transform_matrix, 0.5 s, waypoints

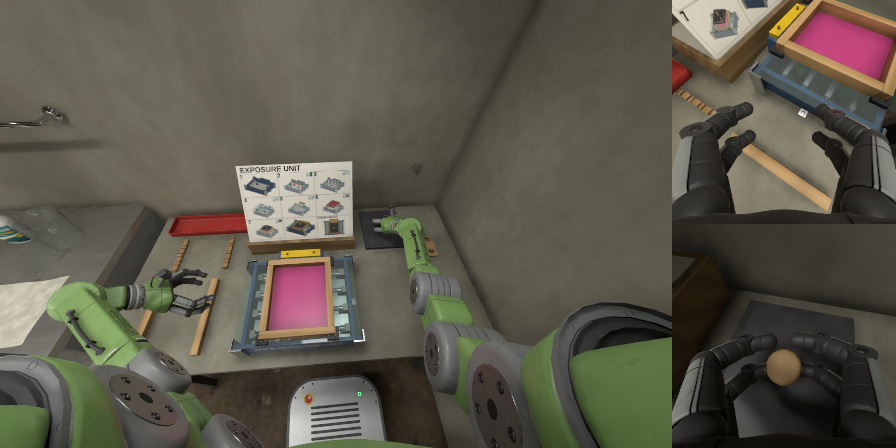R 750 -262 44, 74 19 -64, 25 -97 0, 11, tips 18 -14 130, 18 14 130, -18 16 132, -18 -17 132. L 415 377 171, 35 -61 -71, -86 -50 0, 70, tips 19 43 147, 18 -43 146, -18 -43 146, -18 43 146. Base. Camera 109 -6 833, 63 -5 -78, -8 -100 0
right matrix: 0.621 0.246 0.745 0.750 0.157 -0.969 0.189 -0.262 0.768 0.000 -0.640 0.044; gripper: 0.011; thumb: 0.018 -0.014 0.130; index: 0.018 0.014 0.130; middle: -0.018 0.016 0.132; ring: -0.018 -0.017 0.132
left matrix: 0.355 -0.865 0.355 0.415 -0.611 -0.502 -0.612 0.377 0.707 0.001 -0.707 0.171; gripper: 0.070; thumb: 0.019 0.043 0.147; index: 0.018 -0.043 0.146; middle: -0.018 -0.043 0.146; ring: -0.018 0.043 0.146
base: 0.000 0.000 0.000

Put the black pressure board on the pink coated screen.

right matrix: 0.621 0.246 0.744 0.741 0.158 -0.969 0.188 -0.255 0.768 0.000 -0.641 0.072; gripper: 0.012; middle: -0.018 0.013 0.130; ring: -0.018 -0.011 0.130
left matrix: 0.356 -0.865 0.355 0.416 -0.611 -0.502 -0.612 0.376 0.708 0.001 -0.707 0.170; index: 0.018 -0.042 0.146; middle: -0.018 -0.042 0.146; ring: -0.018 0.044 0.146
